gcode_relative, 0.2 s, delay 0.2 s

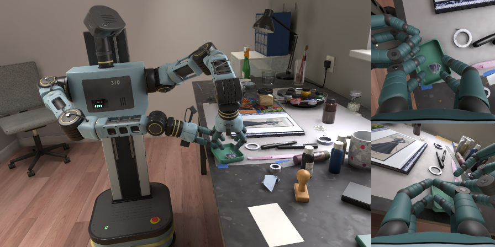R 417 389 38, 11 93 -36, 96 0 29, 0, tips 19 -8 130, 19 7 130, -19 8 131, -19 -8 130. L 483 412 56, -40 13 -91, 32 95 0, 27, tips 19 22 131, 19 -21 131, -19 -22 131, -19 22 131. Camera 1258 179 457, -92 11 -38, 15 99 -7

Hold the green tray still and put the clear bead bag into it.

T2 G91 G1 X0.0 Y0.0 Z0.0 A0.0 B0.0 C0.0 S27.6
